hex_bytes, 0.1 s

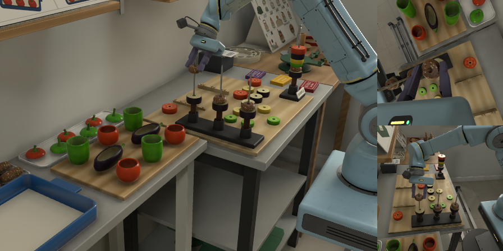R 15 428 1271, -43 79 -44, -71 0 70, 37. Camera 636, 1 45 90, 100 -2 0

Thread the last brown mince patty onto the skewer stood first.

7897FF89C80080080091B
